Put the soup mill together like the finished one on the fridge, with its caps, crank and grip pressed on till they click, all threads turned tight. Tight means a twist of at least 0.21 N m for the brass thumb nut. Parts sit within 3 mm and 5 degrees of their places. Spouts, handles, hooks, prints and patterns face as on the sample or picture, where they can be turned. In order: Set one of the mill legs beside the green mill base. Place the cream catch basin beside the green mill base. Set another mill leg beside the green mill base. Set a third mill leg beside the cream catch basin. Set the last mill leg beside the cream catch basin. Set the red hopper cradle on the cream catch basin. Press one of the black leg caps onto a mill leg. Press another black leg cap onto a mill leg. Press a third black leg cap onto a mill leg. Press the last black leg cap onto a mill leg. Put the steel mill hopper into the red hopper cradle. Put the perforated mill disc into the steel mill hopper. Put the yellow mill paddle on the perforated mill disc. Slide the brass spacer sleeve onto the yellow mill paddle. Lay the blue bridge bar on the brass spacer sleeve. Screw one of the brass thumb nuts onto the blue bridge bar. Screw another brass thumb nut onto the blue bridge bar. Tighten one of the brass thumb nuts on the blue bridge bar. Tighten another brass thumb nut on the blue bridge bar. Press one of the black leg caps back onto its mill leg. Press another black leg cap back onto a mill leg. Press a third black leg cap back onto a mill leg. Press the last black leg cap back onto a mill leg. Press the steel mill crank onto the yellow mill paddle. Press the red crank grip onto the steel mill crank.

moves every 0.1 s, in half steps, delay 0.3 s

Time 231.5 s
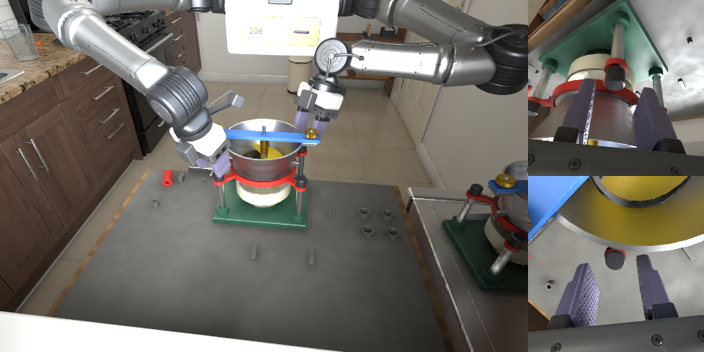C537 R478592381520594527580500440040e407520415 L528592413473594479562500422040e619544402

R505526508 L491524495
R503518506 L496516496
L498510498
hold
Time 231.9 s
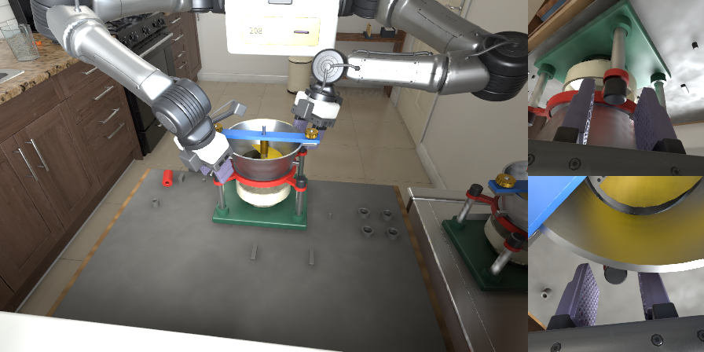C537 R479598383521594528580500440040e408524415 L526598412473594479562500422040e617548402

R500500500
R500500500500500500460 L500498500500500500460
hold
hold
hold
